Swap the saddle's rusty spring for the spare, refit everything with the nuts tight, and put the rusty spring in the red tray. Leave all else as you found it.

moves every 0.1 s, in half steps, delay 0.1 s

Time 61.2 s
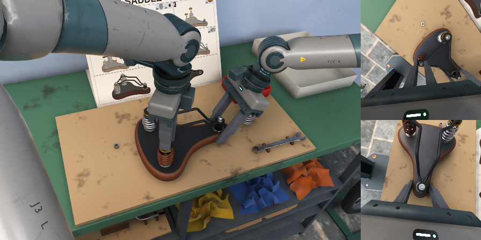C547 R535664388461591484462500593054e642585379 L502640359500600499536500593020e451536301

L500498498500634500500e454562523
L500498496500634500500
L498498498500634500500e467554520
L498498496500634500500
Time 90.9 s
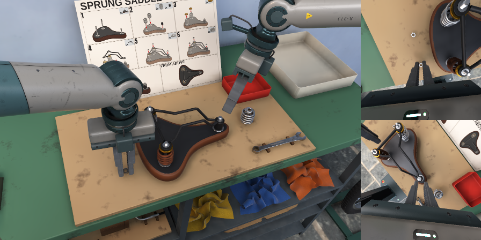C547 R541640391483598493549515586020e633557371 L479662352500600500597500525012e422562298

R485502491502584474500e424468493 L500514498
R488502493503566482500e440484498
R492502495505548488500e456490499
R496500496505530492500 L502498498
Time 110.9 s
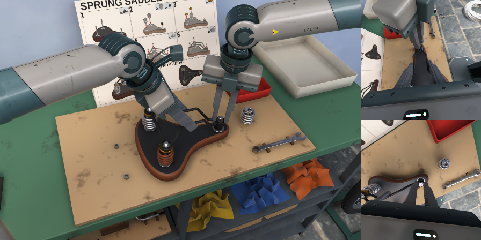C547 R537648389500600500594500467020e618556374 L515642380554582521538499407050e419585306

R500498500500626500500
R502498500500590500500
R500498498500548500500
hold
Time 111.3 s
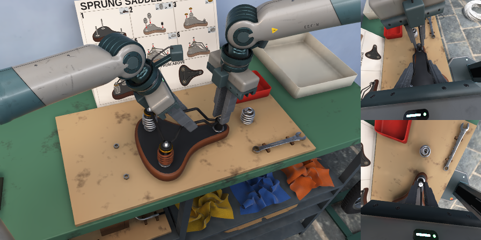C547 R537648389500600500548500412020e615550370 L515642380554582521538499407050e419585306

R500498498500502500480
hold
hold
hold
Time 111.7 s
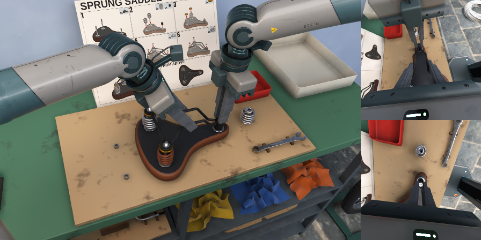C547 R537648389500600499542500409012e615550370 L515642380554582521538499407050e419585306

R500498498500494500500
R500498498500456500500e499512508
R500498498500412500500
R500498498500380500500
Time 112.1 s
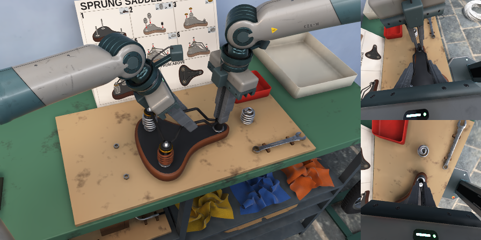C547 R537648389500600499554500416012e615550370 L515642380554582521538499407050e419585306

R500498498500370500500
R500498498500368500500
R500498498500366500500e511540521
R500498498500366500500
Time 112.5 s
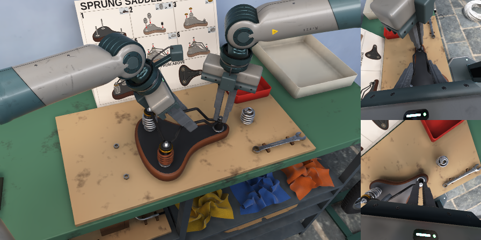C547 R537648389500600500597500477012e618557374 L515642380554582521538499407050e419585306

R500498498500366500500
R500498498500366500500e507536516
R500498498500364500500
R500498498500364500500
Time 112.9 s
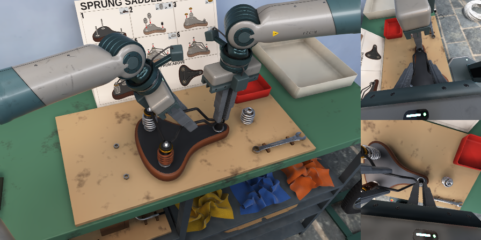C547 R537648389501600500584500555012e620563377 L515642380554582521538499407050e419585306

R500498498500366500500
R500498498500366500500e503532512
R500498498500366500500
R500498498500366500500
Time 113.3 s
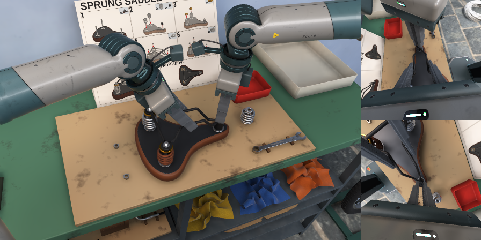C547 R537648389500600500518500598012e621569379 L515642380554582521538499407050e419585306

R500498498500366500500e501532512
R500498498500366500500
R500498498500366500500e499528510
R500498498498364500500
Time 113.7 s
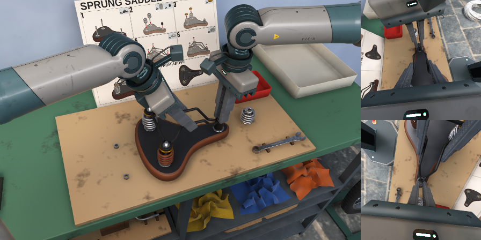C547 R537648389500600501442500582012e622574381 L515642380554582521538499407050e419585306

R500498498500364500500e497526508
R500498498500366500500
R500498498500366500500
R500498498500366500500e495524508
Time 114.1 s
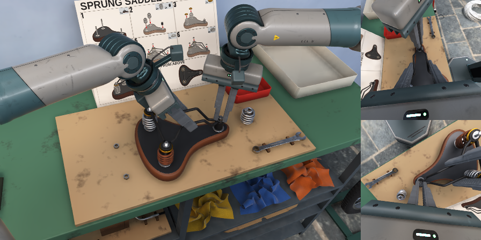C547 R537648389500600500401500515012e622578382 L515642380554582521538499407050e419585306

R500498498500366500500
R500498498500366500500
R500498498500372500500e496522506
R500498498500410500500
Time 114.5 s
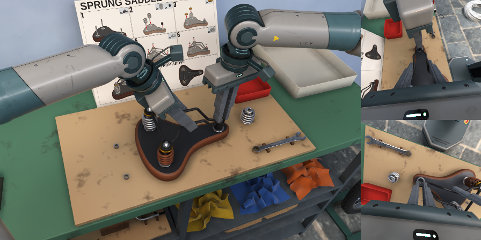C547 R537648389500600500421500439012e622582383 L515642380554582521538499407050e419585306

R500498498500452500500
hold
hold
hold
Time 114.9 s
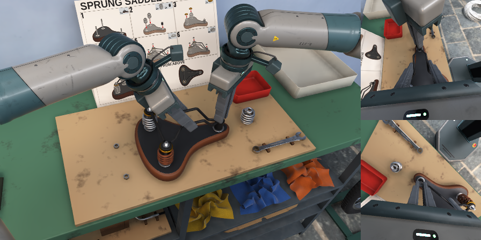C547 R537648389500600500443500418012e622584384 L515642380554582521538499407050e419585306

hold
R500498498500500500510
R500498498500500500508
hold
hold
